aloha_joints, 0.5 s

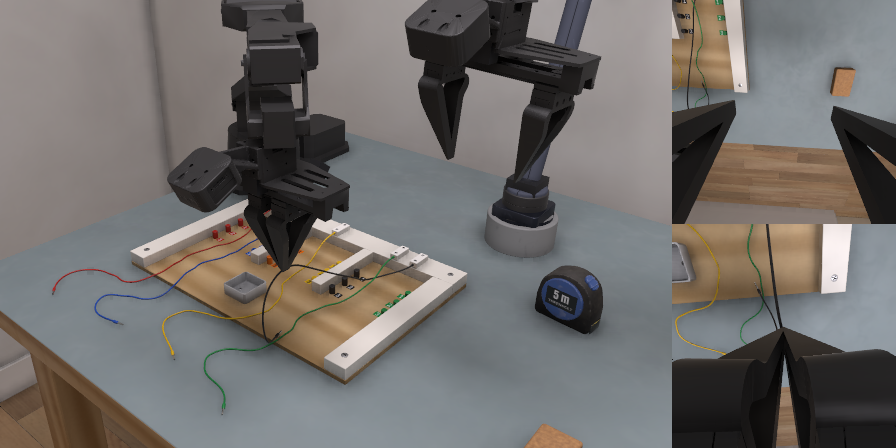R joints 48 39 49 0 91 49, 420 -72 127, 0 1 -100, 2 100 1, 0. L joints 54 21 55 0 101 53, 335 96 259, 4 -4 -100, 2 100 -4, 66. Camera 838 349 478, -68 -57 -46, -64 77 1
[0.939, 0.365, 0.952, -0.005, 1.768, 0.918, 1.00, 0.835, 0.684, 0.860, 0.003, 1.593, 0.857, 0.00]

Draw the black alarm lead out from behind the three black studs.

[0.939, 0.365, 0.952, -0.005, 1.768, 0.918, 1.00, 0.836, 0.717, 0.863, 0.003, 1.548, 0.856, 0.00]
